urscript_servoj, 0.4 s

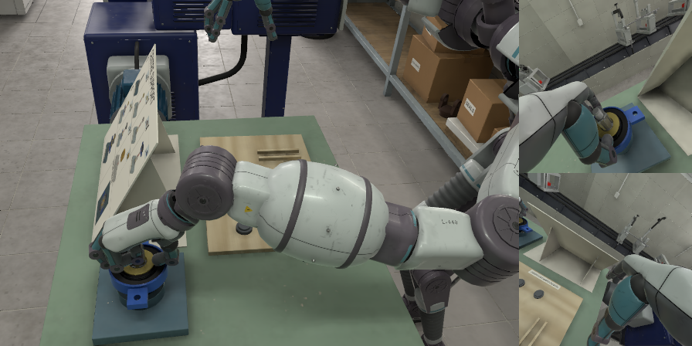R joints 120 41 -69 116 66 -98 69, 693 -85 1198, 0 0 -100, 100 0 0, 119, tips 21 -14 152, 30 130 154, 6 130 155. L joints 95 50 -53 71 66 -64 18, 931 443 1000, 2 -13 -99, -100 -2 -1, 29, tips 24 -24 135, 24 -92 137, 9 -56 79. Torso joints 436. Base. Camera 842 1037 1658, -15 -78 -61, -99 14 5
servoj([2.0963, 0.7222, -1.2067, 2.0296, 1.1518, -1.7102, 1.1960]) # right
rq_move(0) # right
set_thumb([0.021, -0.014, 0.152]) # right
set_index([0.030, 0.130, 0.154]) # right
set_middle([0.006, 0.130, 0.155]) # right
servoj([1.6523, 0.8808, -0.9263, 1.2449, 1.1554, -1.1254, 0.3146]) # left
rq_move(192) # left
set_thumb([0.024, -0.024, 0.135]) # left
set_index([0.024, -0.092, 0.137]) # left
set_middle([0.009, -0.056, 0.079]) # left
set_torso([0.436])
set_base([0.000, 0.000, 0.0000])

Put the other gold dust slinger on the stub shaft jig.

servoj([2.0964, 0.7212, -1.2070, 2.0286, 1.1516, -1.7103, 1.1958]) # right
servoj([1.6500, 0.8802, -0.9264, 1.2431, 1.1552, -1.1230, 0.3137]) # left
rq_move(189) # left
set_thumb([0.023, -0.022, 0.137]) # left
set_index([0.024, -0.093, 0.139]) # left
set_middle([0.009, -0.055, 0.081]) # left
